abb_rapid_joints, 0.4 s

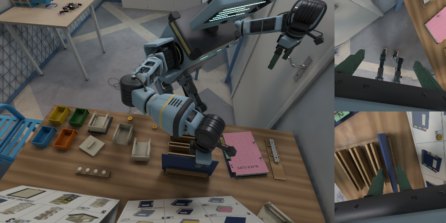R joints 149 59 -111 81 -78 94 -25, 556 -448 949, 0 -1 -100, 71 -71 0, 28. L joints 146 22 -73 87 -68 115 -107, 476 98 1115, 0 0 -100, 0 -100 0, 110. Torso joints 318. Base. Camera 696 -721 1583, -49 40 -78, 62 79 2
T_ROB_R: MoveAbsJ [149.4,58.9,-111.0,80.9,-77.6,94.3,-25.0], vmax, fine, tool0;
T_ROB_R: g_MoveTo 27.7;
T_ROB_L: MoveAbsJ [145.5,22.4,-73.0,87.3,-68.2,115.2,-106.9], vmax, fine, tool0;
T_ROB_L: g_MoveTo 110.0;
Set_torso [317.9];
Set_base [0.0,0.0,0.0];

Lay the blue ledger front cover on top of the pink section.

T_ROB_R: MoveAbsJ [147.8,59.4,-111.2,81.6,-78.2,92.7,-25.2], vmax, fine, tool0;
T_ROB_L: MoveAbsJ [145.4,22.4,-73.0,87.4,-68.2,115.2,-106.9], vmax, fine, tool0;
Set_torso [319.0];
